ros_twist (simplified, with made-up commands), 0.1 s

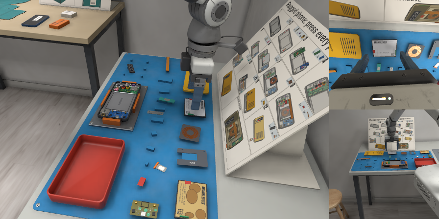R 684 161 54, -2 0 -100, -18 -98 1, 84. Camera 502 -311 407, 17 75 -64, 98 -18 5

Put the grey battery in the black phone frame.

twist: {linear: {x: 0.027, y: -0.008, z: -0.064}, angular: {x: 0.01, y: 0.02, z: -0.15}}
gripper: {position: 0.084}
